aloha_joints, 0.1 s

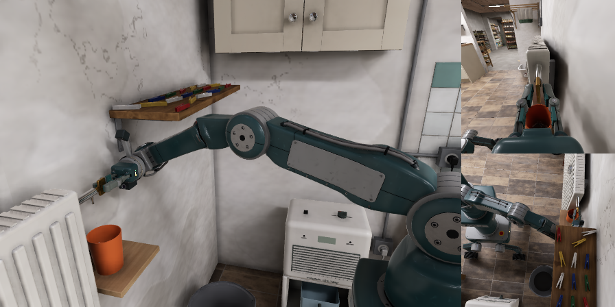R joints 22 70 45 82 107 -116, 678 -58 979, 6 100 0, 100 -6 0, 17. Base. Camera 271 469 1259, 20 -92 -33, -98 -21 -2
[0.380, 1.223, 0.783, 1.431, 1.861, -2.032, 0.24, 0.000, 0.000, 0.000]

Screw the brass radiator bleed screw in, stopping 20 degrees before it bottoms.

[0.380, 1.221, 0.786, 1.431, 1.861, -2.032, 0.00, 0.000, 0.000, 0.000]
